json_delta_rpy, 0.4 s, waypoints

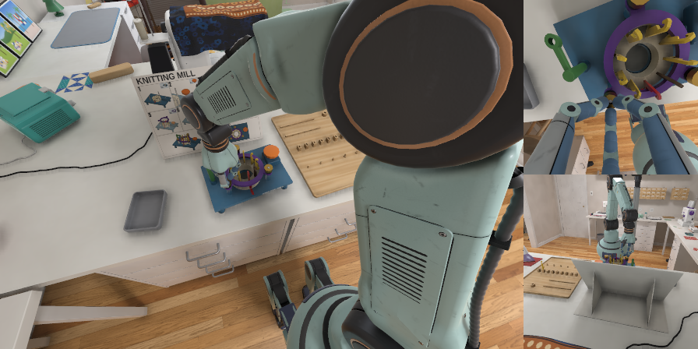R 389 195 138, -1 0 -100, -66 -75 0, 9, tips 0 -12 147, 10 6 147, -11 6 147. Camera 49 189 642, 53 -16 -83, -30 -96 0

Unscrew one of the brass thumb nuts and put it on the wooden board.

{"arm": {"position": {"x": 0.1, "y": 0.3, "z": -9.1}, "rotation": {"roll": 0.0, "pitch": 0.0, "yaw": -6.0}, "thumb": {"thumb_x": 0.0, "thumb_y": 0.1, "thumb_z": 0.6}, "index": {"index_x": 0.7, "index_y": 0.4, "index_z": -0.3}, "middle": {"middle_x": 0.1, "middle_y": -0.2, "middle_z": 0.0}}}
